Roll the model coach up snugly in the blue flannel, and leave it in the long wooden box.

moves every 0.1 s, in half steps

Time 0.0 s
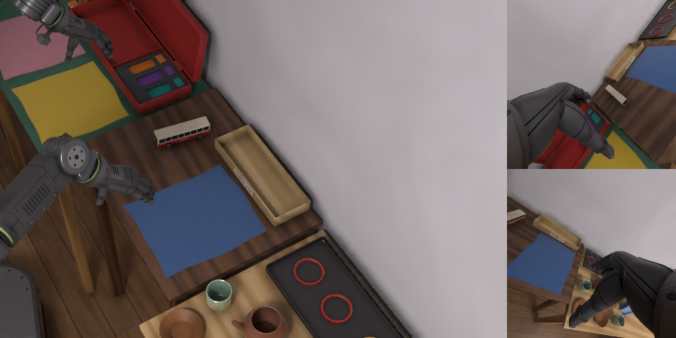C552 R436819476500600500596500527081t513490603i518589604m503590605r489590602l476588586e373781405 L403819577500600500404500472081t513510603i518411604m503410605r489410602l476412586e319776616

R498498500 L498498500
B503498502
B509492506
B518485513
B528478519
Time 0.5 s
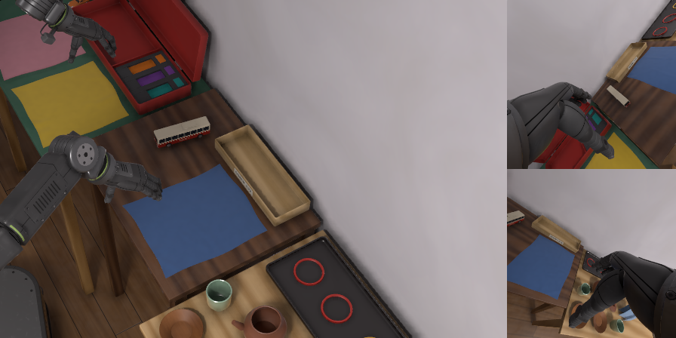C552 R442818478500600500595500530081t513490603i518589604m503590605r489590602l476588586e379781405 L406819578500600499405500470081t513510603i518411604m503410605r489410602l476412586e321776614

B536471524
B543466529
B548463533
B550461534
B551460535
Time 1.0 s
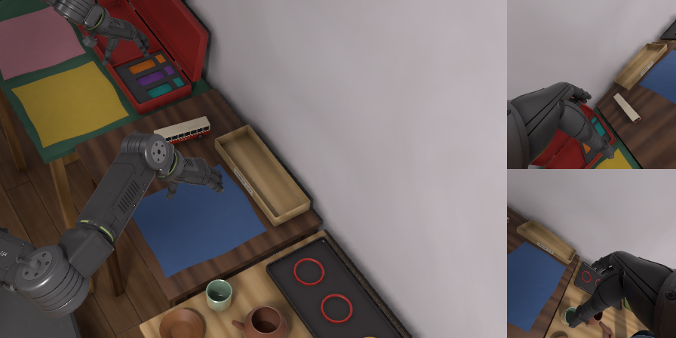C552 R474819484500600500591500541081t513490603i518589604m503590605r489590602l476588586e417781405 L427819579500600500409499459081t513510603i518411604m503410605r489410602l476412586e336776606

B551460534
B548462532
B543466529
B537471526
B529477520
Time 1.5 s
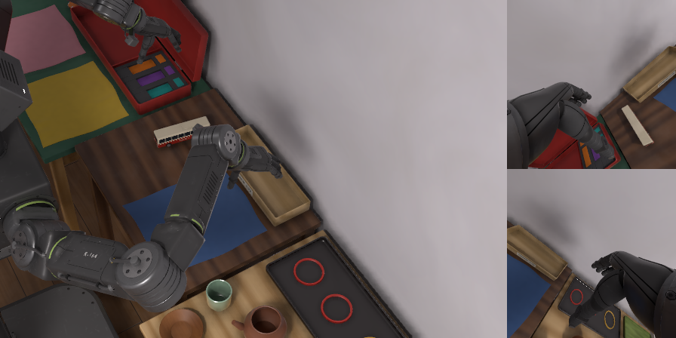C552 R503819493499600500586500551081t513490603i518589604m503590605r489590602l476588586e456781408 L446819583499600500414499449081t513510603i518411604m503410605r489410602l476412586e353776600

B520484514
R491496501 B511491508
hold
hold
L496500500
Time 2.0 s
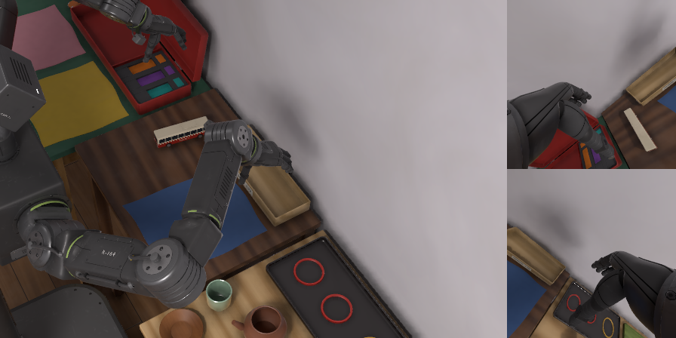C552 R506818495500600500585500553081t513490603i518589604m503590605r489590602l476588586e465781410 L448819584500600500415500447081t513510603i518411604m503410605r489410602l476412586e356776599

hold
hold
hold
hold
hold
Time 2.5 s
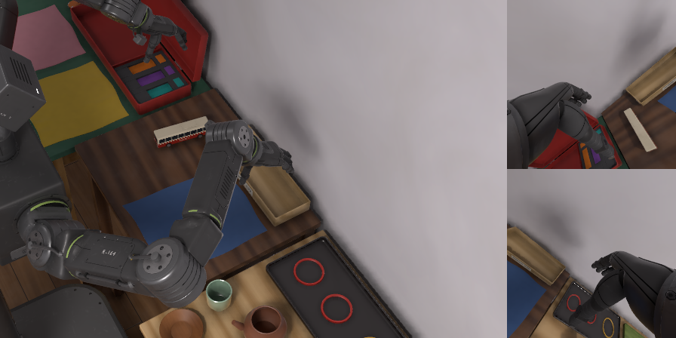C552 R507819495500600500585500552081t513490603i518589604m503590605r489590602l476588586e465781410 L448819584500600500415499447081t513510603i518411604m503410605r489410602l476412586e357776599

hold
hold
hold
R498496499 L498496499
R496486498e501488503 L498486499e502488501
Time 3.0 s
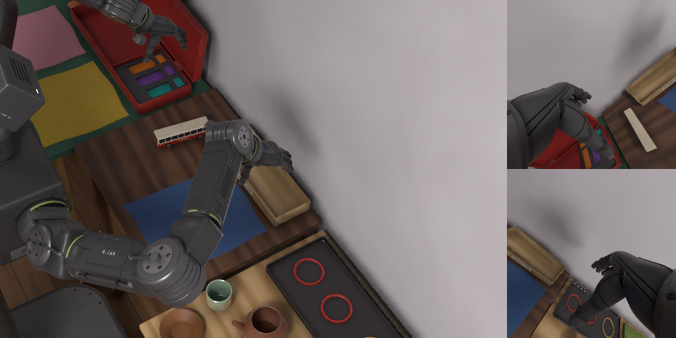C552 R507818495500600500585500552081t513490603i518589604m503590605r489590602l476588586e465781410 L448819584500600500415499447081t513510603i518411604m503410605r489410602l476412586e357776599

R496472498e501474503 L496472498e502474501
R498458499e501458503 L496458498e502458501
R498444499e501448503 L496444498e503450499
R498434499e500444504 L498436499e503444499
R498434499e500442504 L498434499e503444499
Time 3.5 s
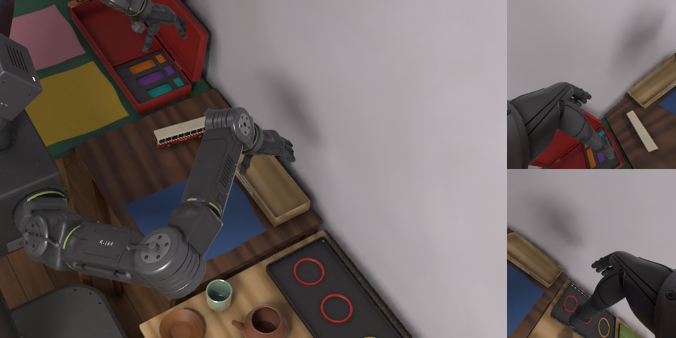C552 R507808495500600500585500553081t513490603i518589604m503590605r489590602l476588586e465773410 L448809584500600500415500447081t513510603i518411604m503410605r489410602l476412586e357768598

R498438499e501444503 L498438499e503444499
R498442499e501444503 L498444499e503446499
R498444499e501446503 L498446499e503446499
R496448498e501448503 L498448499e502448501
R496448498e501448503 L498448499e502448501
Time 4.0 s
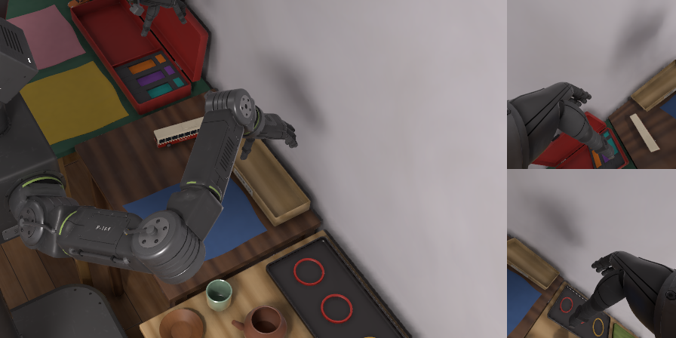C552 R507798495500600500585500552081t513490603i518589604m503590605r489590602l476588586e465762410 L448798584500600500415500447081t513510603i518411604m503410605r489410602l476412586e357756598

R496448498e501448503 L496448498e502448501
R498446499e501446503 L496446498e502448501
R498446499e501446503 L496446500e502448501
R498446499e501446503 L497446501e502448501
R498446499e501448503 L498448499e503448499
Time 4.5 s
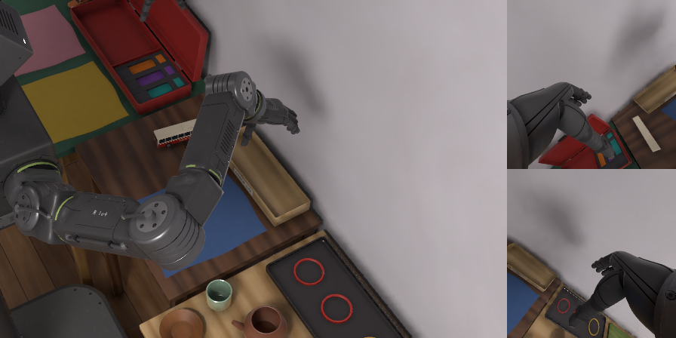C552 R507786495500600500585500552081t513490603i518589604m503590605r489590602l476588586e465750410 L448786584500600500415499447081t513510603i518411604m503410605r489410602l476412586e356745598

R497452501e503450503 L498452499e503450499
R498462499e504454502 L498462499e504452502
R496476498 L498476499
hold
hold
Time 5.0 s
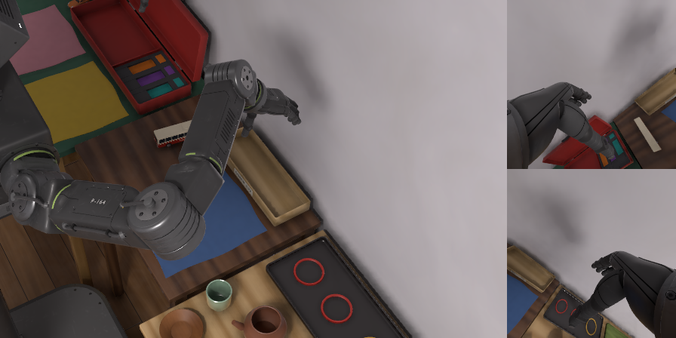C552 R507780495500600500585500552081t513490603i518589604m503590605r489590602l476588586e465742410 L448780584500600500415499447081t513510603i518411604m503410605r489410602l476412586e357737599

R497498501
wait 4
L501502498501504503500
L505510498501512507500
L515520496503524512500e528522510
L524532495503538517500e543536517
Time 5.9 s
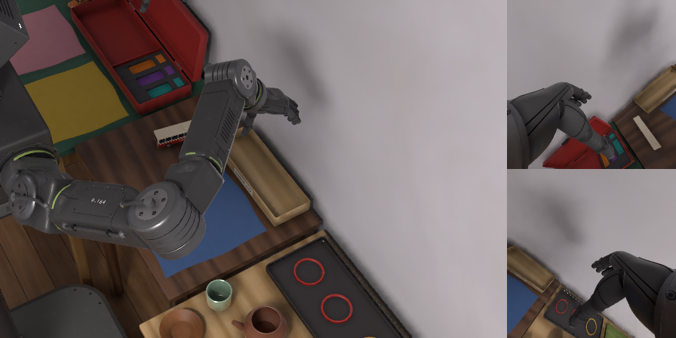C552 R507780495500600500585500552081t513490603i518589604m503590605r489590602l476588586e465742410 L449781584496600501412497452081t513510603i518411604m503410605r489410602l476412586e359738599

L533548495504550521500e555550520
L537562495503562523500e563564522
L542576495500572524500e567580521
L544590495498582523500e572598519
L543604497494588519500e571616517
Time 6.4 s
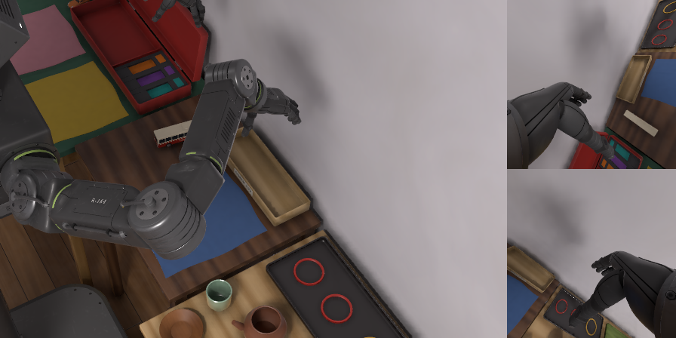C552 R507780495500600500585500552081t513490603i518589604m503590605r489590602l476588586e465742410 L457795583481598507402481495081t513510603i518411604m503410605r489410602l476412586e371751603

L539620500488592512500e562628513
L534636502482594505500e557642506
Re501498503 L524650504477592498500e543650497
R496498498 L513660506474586490500e531656490
L499668506472578485500e517654481
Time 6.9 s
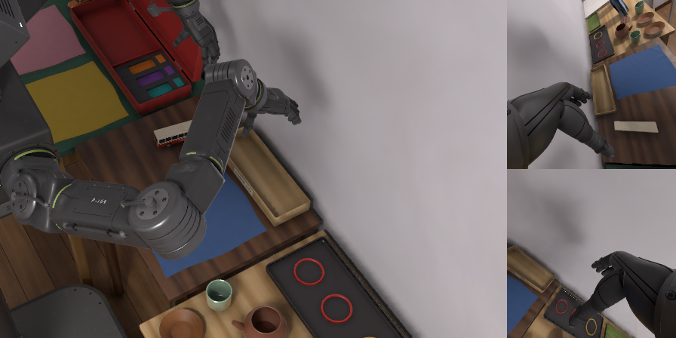C552 R507780495500600500585500552081t513490603i518589604m503590605r489590602l476588586e465742410 L465823583482598508422481559081t513510603i518411604m503410605r489410602l476412586e382780604

L489670506470568478500e503648475
L477668503472558474500e492636470
L467658500475546473500e482622468
L461642498477536474500e477604468
L460622497481528478500e479584469
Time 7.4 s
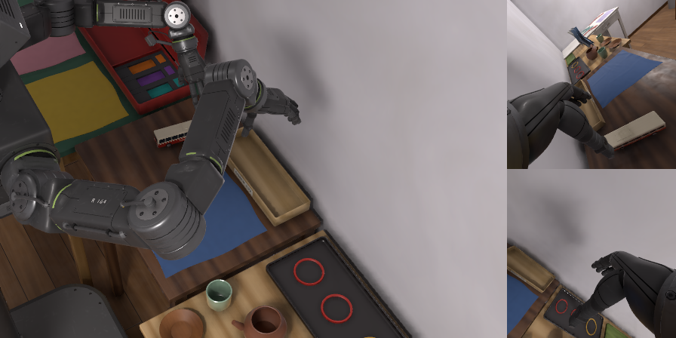C552 R507780495500600500585500552081t513490603i518589604m503590605r489590602l476588586e465742410 L461857584499600492451507587081t513510603i518411604m503410605r489410602l476412586e380808599

L462596496487520481500e481564474
L471566496491512487500
L481538498495506491500
hold
hold
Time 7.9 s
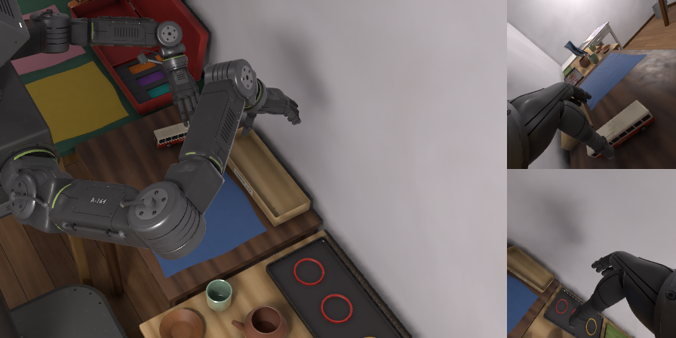C552 R507780495500600500585500552081t513490603i518589604m503590605r489590602l476588586e465742410 L456871583507598484461517590081t513510603i518411604m503410605r489410602l476412586e377817595

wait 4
L496496498
hold
hold
L496498498
hold
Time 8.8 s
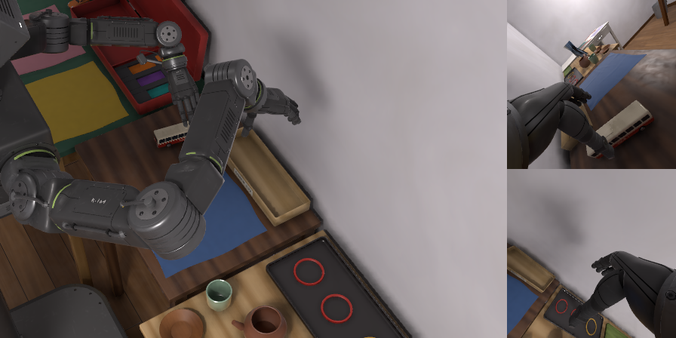C552 R507780495500600500585500552081t513490603i518589604m503590605r489590602l476588586e465742410 L456870583507598484461517590081t513510603i518411604m503410605r489410602l476412586e376817595

hold
hold
L498514499t500495501i500505501m500506500r500506500l500504502
L499530497t500489501i500511501m500511500r500511500l500508504e513500495
L499552497t500489501i500513501m500512500r500512500l500508504e518508488
L498564499t500495500i500504500m500505500r500505500l500506503e524514480
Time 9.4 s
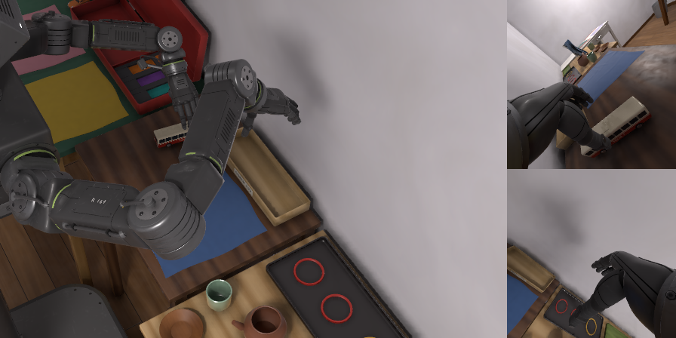C552 R507780495500600500585500552081t513490603i518589604m503590605r489590602l476588586e465742410 L456875583507598484461517590067t513501605i518422606m503421605r490420602l476419589e377817595

L498568499t500496500i500504500m500505500r500505500l500502501e525522474
L496566498t500495500i500502500m500501500r500503500l501503501e527522470
L496554498t500482500i500509500m500505500e525518474
L496540498t500498500i500501500m500501500
L498524499t500504500m500501500
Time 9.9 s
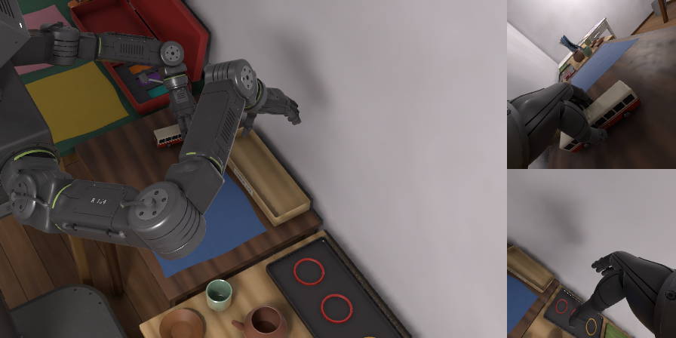C552 R507780495500600500585500552081t513490603i518589604m503590605r489590602l476588586e465742410 L456888583507598484461518590051t513490605i518428606m503426605r490425602l477424591e382821590

hold
hold
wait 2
Lt500496500i500504500m500506500r500506500l500507501
Lt500490500i500510500m500511500r500511500l500513501
Lt500490500i500511500m500512500r500512500l500512500
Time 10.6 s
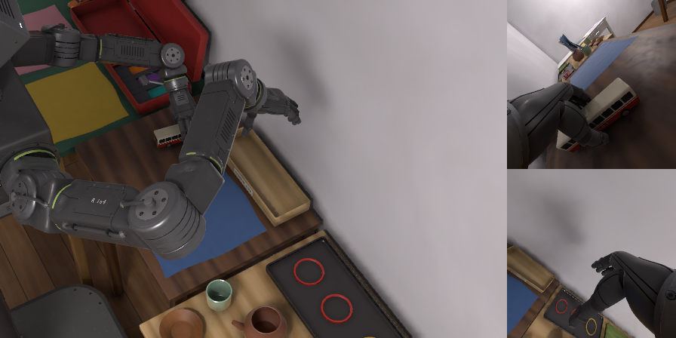C552 R507780495500600500585500552081t513490603i518589604m503590605r489590602l476588586e465742410 L456889582507598484461517590049t513492605i518430606m503431605r490430602l477431592e383822589

Lt500490500i500511500r500510500l500508499
Lt500492500i500506500m500505500r500505500l500503500
Lt500497500i500504500m500503500r500503500l500502500
Lt500497499i500504499m500501500r500505500l500504500
Lt501488497i500508498m500503499r500506500l500505500
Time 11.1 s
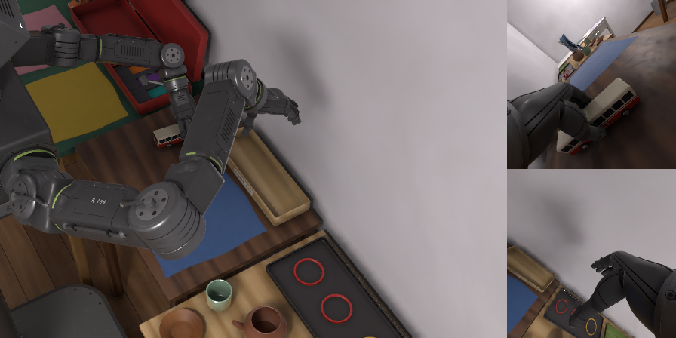C552 R507780495500600500585500552081t513490603i518589604m503590605r489590602l476588586e465742410 L456889582507599484461517590032t513485605i518440606m503440605r490441602l477440592e383822589

Lt501479494i500511497m500505498r500504499
Lt501477494i500511497r500503499l500501500
Lt501477494i499513497m500506499
Lt500478494m500505499
Lt500480495i500512497
